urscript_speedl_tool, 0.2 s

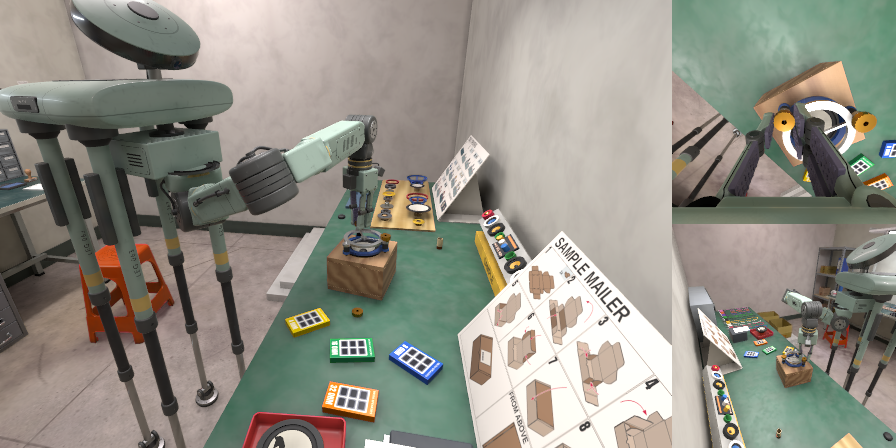R 58 373 890, 0 100 0, 63 0 -77, 24. Base. Camera 533, -1 40 92, 100 2 0

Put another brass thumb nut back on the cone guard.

speedl(in_tool([0.001, -0.002, 0.001, 0.03, -0.02, 2.01]), a=5)
rq_move(215)
set_base([0.000, 0.000, 0.00])
